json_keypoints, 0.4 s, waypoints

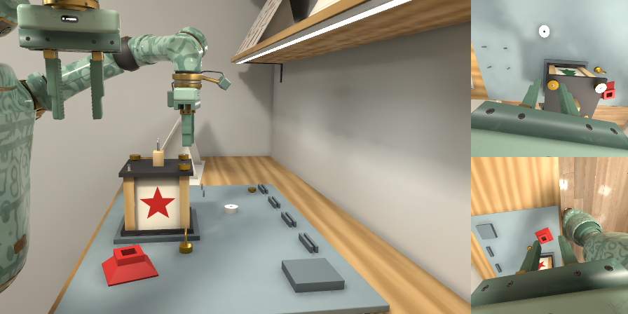R 362 -301 291, 0 0 -100, -99 -11 0, 35. L 514 64 200, 0 0 -100, -17 -99 0, 35. Base. Camera 487 -805 322, 16 97 -18, 99 -16 2
{"right": {"points": [362.1, -301.1, 411.2, 389.8, -298.3, 291.2, 334.9, -304.4, 291.1]}, "left": {"points": [513.3, 64.3, 320.3, 509.2, 37.2, 200.2, 518.4, 91.6, 200.3]}, "base": [0.0, 0.0, 0.000]}

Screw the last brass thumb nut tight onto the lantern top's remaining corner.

{"right": {"points": [362.1, -299.9, 410.8, 389.8, -297.2, 290.9, 334.9, -303.2, 290.8]}, "left": {"points": [567.4, 120.0, 313.8, 573.4, 87.2, 193.9, 579.0, 153.0, 194.3]}, "base": [-0.3, 0.2, 0.000]}
